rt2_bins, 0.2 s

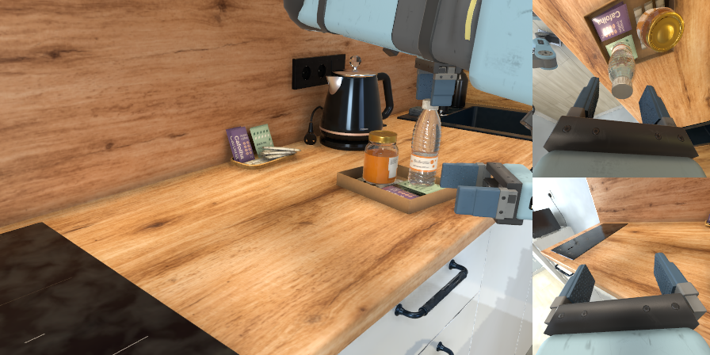R 440 234 125, 17 98 0, 98 -17 0, 94. L 734 172 207, 0 0 -100, 100 5 0, 64. Camera -207 532 366, 94 -3 -33, -3 -100 1

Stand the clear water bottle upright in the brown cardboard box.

0 128 128 128 128 128 128 1 119 129 146 128 128 128 83
